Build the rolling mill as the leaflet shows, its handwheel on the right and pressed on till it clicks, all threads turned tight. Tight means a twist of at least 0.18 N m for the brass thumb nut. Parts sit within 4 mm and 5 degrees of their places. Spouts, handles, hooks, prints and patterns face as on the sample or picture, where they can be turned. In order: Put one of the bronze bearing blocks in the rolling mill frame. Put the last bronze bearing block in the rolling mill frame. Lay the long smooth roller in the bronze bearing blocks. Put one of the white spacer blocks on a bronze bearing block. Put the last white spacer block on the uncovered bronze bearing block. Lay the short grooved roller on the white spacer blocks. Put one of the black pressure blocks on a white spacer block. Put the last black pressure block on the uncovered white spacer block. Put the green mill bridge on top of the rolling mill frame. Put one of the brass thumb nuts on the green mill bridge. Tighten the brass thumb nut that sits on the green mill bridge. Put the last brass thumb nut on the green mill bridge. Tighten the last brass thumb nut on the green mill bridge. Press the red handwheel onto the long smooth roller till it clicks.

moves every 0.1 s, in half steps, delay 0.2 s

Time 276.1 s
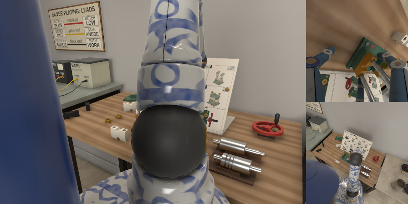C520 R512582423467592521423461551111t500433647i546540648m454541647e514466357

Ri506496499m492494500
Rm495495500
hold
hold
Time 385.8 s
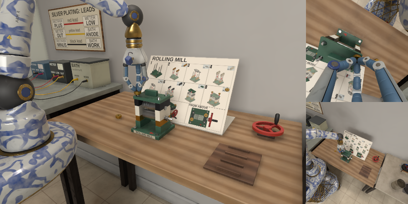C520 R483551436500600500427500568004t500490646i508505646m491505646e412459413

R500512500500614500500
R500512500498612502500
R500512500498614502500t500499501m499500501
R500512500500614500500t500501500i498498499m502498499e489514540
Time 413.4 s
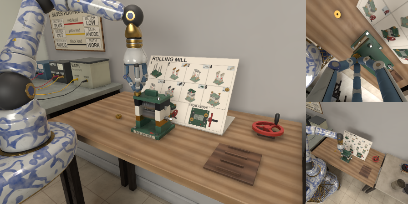C520 R483551437499600500597501476005t500490647i509506647m491505647e404471440

R500500500500392500500
R500498500502392500500e511476452
R500500500502392500500
R500500502500392500500
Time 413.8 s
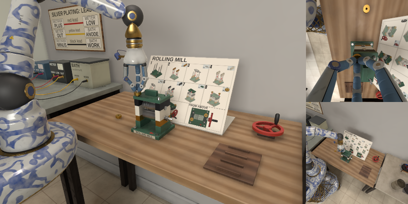C520 R483551436500600500585500553005t500490647i509506647m491505647e406464428

R500500500500390500500
R500500500500390500500e509490472
R500500500500392500500
R500500502500392500500
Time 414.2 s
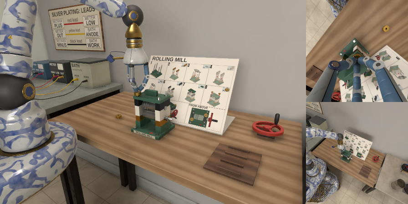C520 R483551436499600500520500598005t500490647i509505647m491505647e409461419

R500500500500390500500
R500500500500392500500
R498500500500392500500e504498488
R500502500502400500500
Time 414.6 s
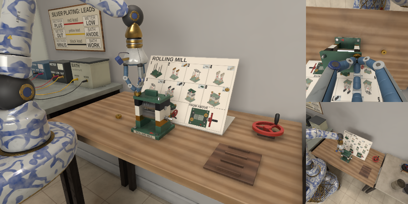C520 R483551437500600500444500583005t500490647i509505647m491505647e411459414

R500510500502452500500
R500516498500512500500
R498514500498564500500
R498514500498596502500m500499500
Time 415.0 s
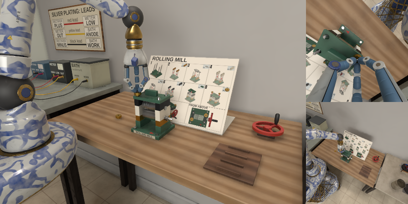C520 R483552436500600500411500546005t500490647i509506647m491506647e412459412

R498514500500612502500e495508528
R498514500500616502500e493508532
R498514500498616502500i499500500m500499500e493510532
R498514500498614502500e493512534
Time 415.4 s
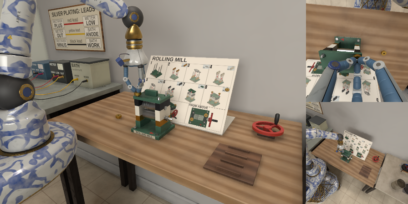C520 R483552437500600500460500591005t500490647i509505647m491506647e411459415

R498512500500614500500t500499500e491514538
R498512498500614500500m498498500e489516542
R500512498500616502500
R500512498498616502500i499504501m497497501
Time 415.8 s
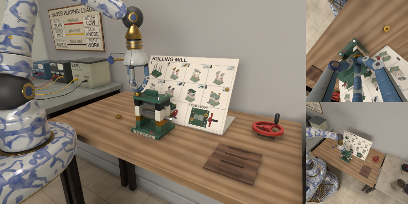C520 R483552437500600500539500592003t500491646i509503646m493507646e409461421

R500512498498614500500t500498501m496496501e489526554
R500510498498614500500t500497501m496497501e487532558
R500510500500614500500i498506501e489536560
R502510500500614500500t500497502i498507502e493540560
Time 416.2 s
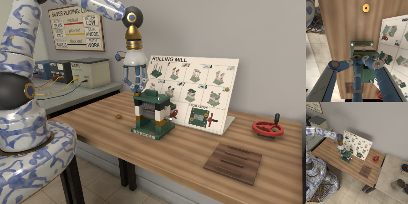C520 R483552436500600500594500534003t500491646i509502646m492505646e407465430

R502510498500614500500t500497502i499508502m496499502e495542558
R502510498498616500500e497546558
R502510500498616500500i499508502e499548556
R502510500498614500500t500497502i500508502m497501502e501550552
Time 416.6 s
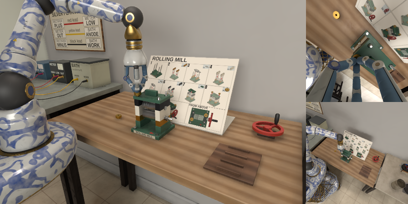C520 R483552436499600501589501454003t500490646i509502646m491503646e404473442

R502510500500614500500e503552550
R502510500500614500500i502506502m496501502e505554548
R502510500500614500500t500496502e505554544
R502510500498614500500i503504502m496501502e507554540
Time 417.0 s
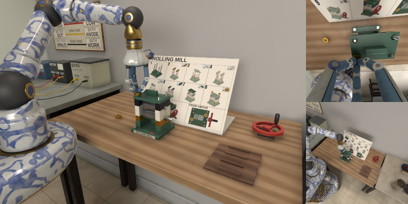C520 R483552436499600501526501404003t500490646i506507646m492504646e405482452

R500510500498616500500i504504502e509556538
R500510500500608500500i504503502e509552532
R502510500500570500500m495501502e506534520
Ri504503502
